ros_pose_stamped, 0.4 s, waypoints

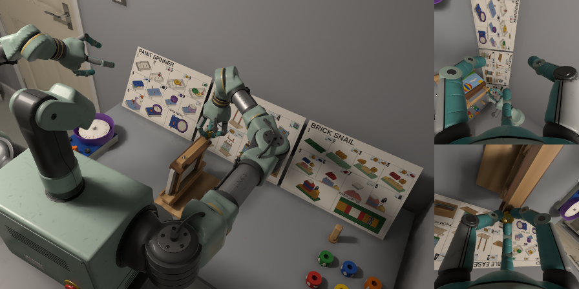R 598 -3 297, 1 20 -98, 14 97 20, 17, tips 0 -15 145, 17 7 146, -13 10 146. L 507 360 502, 81 -14 -58, 56 51 66, 82, tips 0 49 147, 42 -24 147, -42 -24 147. Camera -224 -400 1129, 65 29 -70, 46 -88 7
right_pose: {position: {x: 0.5980, y: -0.0031, z: 0.2970}, orientation: {x: -0.070, y: -0.992, z: -0.102, w: 0.002}}
right_gripper: {position: 0.0170}
right_thumb: {thumb_x: 0.0000, thumb_y: -0.0150, thumb_z: 0.1453}
right_index: {index_x: 0.0167, index_y: 0.0068, index_z: 0.1456}
right_middle: {middle_x: -0.0134, middle_y: 0.0095, middle_z: 0.1457}
left_pose: {position: {x: 0.5071, y: 0.3604, z: 0.5018}, orientation: {x: 0.464, y: 0.756, z: 0.171, w: 0.428}}
left_gripper: {position: 0.0819}
left_thumb: {thumb_x: 0.0000, thumb_y: 0.0493, thumb_z: 0.1468}
left_index: {index_x: 0.0421, index_y: -0.0245, index_z: 0.1467}
left_middle: {middle_x: -0.0424, middle_y: -0.0242, middle_z: 0.1466}

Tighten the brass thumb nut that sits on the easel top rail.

right_pose: {position: {x: 0.5980, y: -0.0034, z: 0.2976}, orientation: {x: -0.139, y: -0.985, z: -0.102, w: 0.008}}
right_gripper: {position: 0.0025}
right_thumb: {thumb_x: 0.0000, thumb_y: -0.0012, thumb_z: 0.1381}
right_index: {index_x: -0.0077, index_y: 0.0017, index_z: 0.1327}
right_middle: {middle_x: 0.0038, middle_y: -0.0062, middle_z: 0.1337}
left_pose: {position: {x: 0.5070, y: 0.3604, z: 0.5019}, orientation: {x: 0.464, y: 0.756, z: 0.171, w: 0.428}}
left_gripper: {position: 0.0818}
left_thumb: {thumb_x: 0.0000, thumb_y: 0.0498, thumb_z: 0.1470}
left_index: {index_x: 0.0421, index_y: -0.0244, index_z: 0.1469}
left_middle: {middle_x: -0.0421, middle_y: -0.0242, middle_z: 0.1467}
